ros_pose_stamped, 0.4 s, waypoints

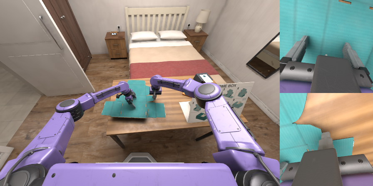R 602 -132 37, 0 -6 -100, -4 -100 6, 0. L 571 50 19, -1 -34 -94, -100 4 0, 93. Base. Head 0 52. Camera 122 -1 715, 62 0 -79, 0 -100 0
right_pose: {position: {x: 0.6023, y: -0.1321, z: 0.0372}, orientation: {x: 0.999, y: -0.021, z: 0.001, w: 0.032}}
right_gripper: {position: 0.0000}
left_pose: {position: {x: 0.5708, y: 0.0497, z: 0.0187}, orientation: {x: 0.683, y: -0.710, z: 0.119, w: 0.123}}
left_gripper: {position: 0.0935}
base: {forward: 0.0000, left: 0.0000, turn_left: 0.000}
head: {pan: -0.001, tilt: 0.907}

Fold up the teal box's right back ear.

right_pose: {position: {x: 0.6048, y: -0.1058, z: 0.0615}, orientation: {x: 0.999, y: 0.045, z: 0.003, w: 0.000}}
left_pose: {position: {x: 0.5700, y: 0.0495, z: 0.0095}, orientation: {x: 0.682, y: -0.711, z: 0.119, w: 0.124}}
left_gripper: {position: 0.0940}
head: {pan: 0.001, tilt: 0.907}
